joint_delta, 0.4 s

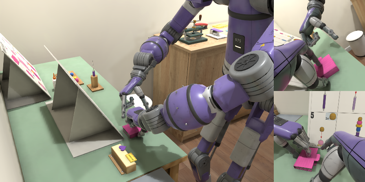R joints 12 44 -26 111 39 -36 46, 401 -138 831, 2 57 -82, 100 -4 -1, 64, tips 15 -7 124, 15 101 125, 6 44 70, -10 40 63. L joints 81 20 -110 67 -21 30 76, 435 -68 803, -1 -34 -94, 4 94 -34, 21, tips 15 -23 124, 15 -73 125, 6 -44 74, -10 -40 66. Torso joints 496. Base. Camera 821 623 1385, -43 -77 -47, -87 49 -1

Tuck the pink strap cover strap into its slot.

R474444500572308353543498t499501500i500498500m500499503r500501503 L498500502498500502498501t500502500i500502501m500500500r500500500 B500500500
